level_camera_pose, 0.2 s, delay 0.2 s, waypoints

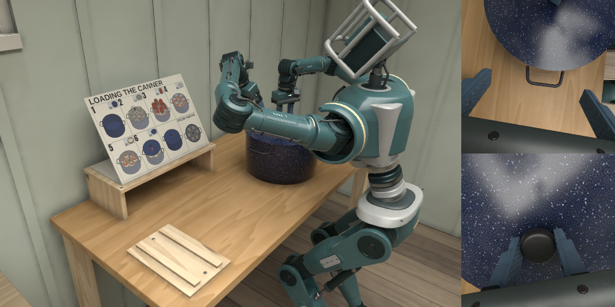R 223 540 1386, 1 100 0, -87 0 -50, 39. L 74 451 1250, 31 89 34, 72 1 -69, 110. Base. Camera 765, 0 45 89, 100 -1 0
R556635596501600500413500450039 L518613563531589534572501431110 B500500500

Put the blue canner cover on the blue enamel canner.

R556635596501600500413501450058 L519613563531589534573501431110
